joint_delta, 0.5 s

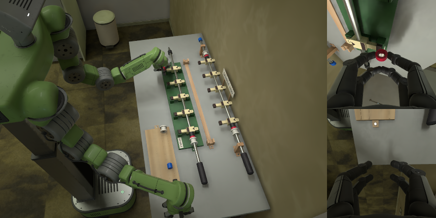R joints 36 7 46 63 114 157 76, 460 -469 137, 0 2 -100, 100 1 0, 41, tips 19 -29 146, 18 29 147, -18 29 146, -18 -29 146. L joints 12 -4 39 73 119 107 137, 538 409 92, 20 50 -84, -96 -6 -26, 19, tips 19 17 145, 18 -18 146, -18 -5 141, -18 4 141. Torso joints 795. Base. Camera 373 -697 1231, 8 56 -82, 99 -17 -1

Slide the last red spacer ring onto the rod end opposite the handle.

R500499501500499500500501t500500500i500500500m500500500r500500500 L668683398379676292460485t499466481i499547468m500531478r500469479
